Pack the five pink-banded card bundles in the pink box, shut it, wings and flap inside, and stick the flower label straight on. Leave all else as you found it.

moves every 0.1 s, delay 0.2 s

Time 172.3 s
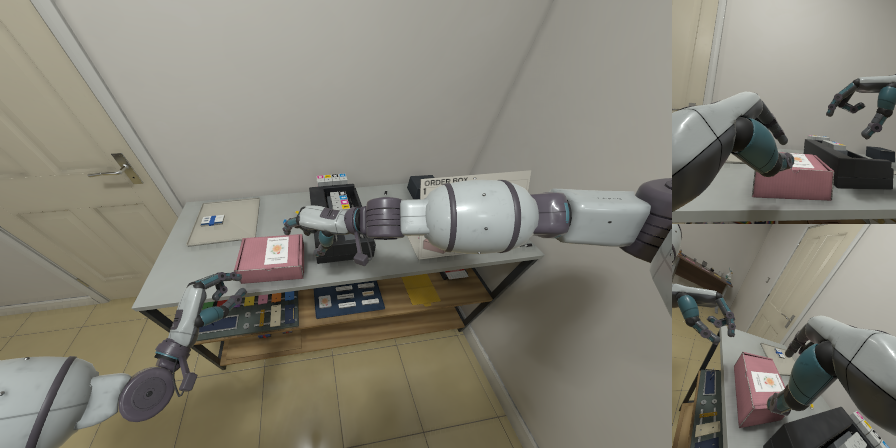C545 R474620353457588518418453533053t522507654i521608655m509554593e628561312 L431637328554544572534567434008t522462653i523422655m509446593e328564240 E500545

hold
L500500499
R500500499
hold
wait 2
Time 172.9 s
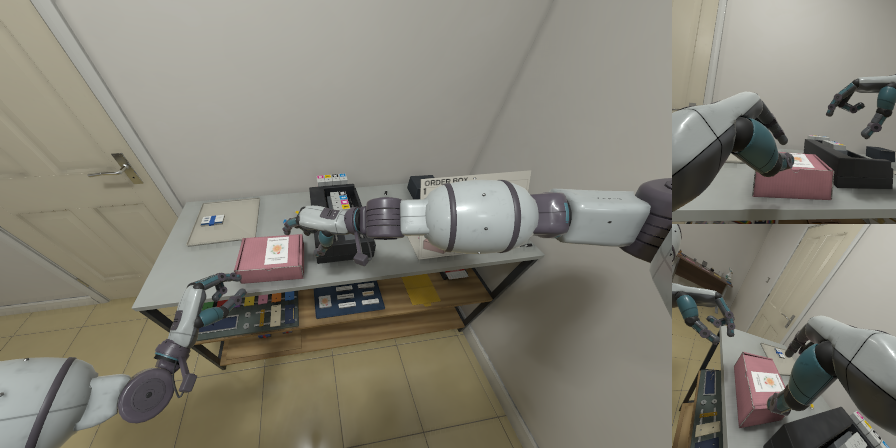C545 R474620353457588518418453533053t522507654i521608655m509554593e628561311 L431637328554544572534567434008t522462653i523422655m509446593e328564239 E500545

hold
hold
hold
hold
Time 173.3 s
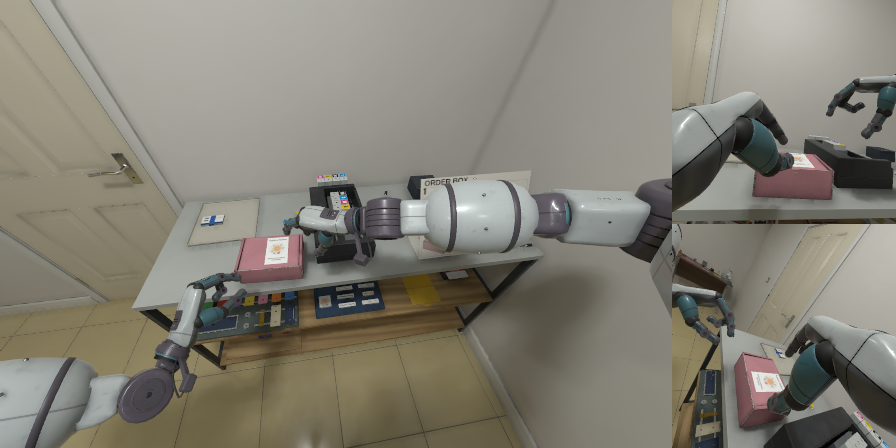C545 R474620353457588518418453533053t522507654i521608655m509554593e628561311 L431637328554544572534567434008t522462653i523422655m509446593e328564239 E500545

hold
hold
hold
hold
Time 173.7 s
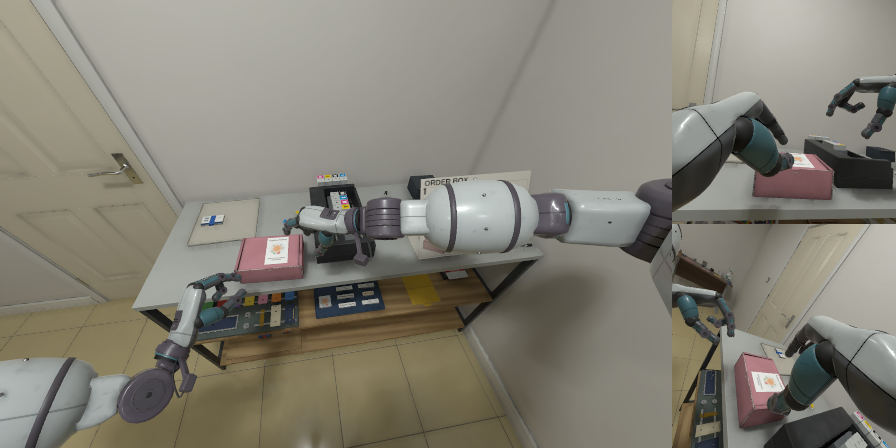C545 R474620353457588518418453533053t522507654i521608655m509554593e628561311 L431637328554544572534567434008t522462653i523422655m509446593e328564239 E500545

done
